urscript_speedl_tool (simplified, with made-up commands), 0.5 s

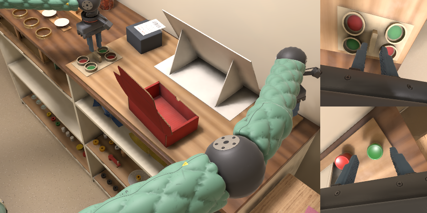R 439 847 818, 24 97 8, 33 -1 -94, 64. L -250 851 1140, 0 100 0, -73 0 -68, 26. Base. Camera 939, 1 72 69, 100 -1 0

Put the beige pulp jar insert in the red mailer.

right: speedl(in_tool([0.000, 0.000, -0.001, 0.00, 0.00, 0.00]), a=5)
right: rq_move(108)
left: speedl(in_tool([-0.003, -0.001, 0.049, 0.00, 0.00, 0.00]), a=5)
left: rq_move(194)
set_base([0.000, 0.000, 0.000])
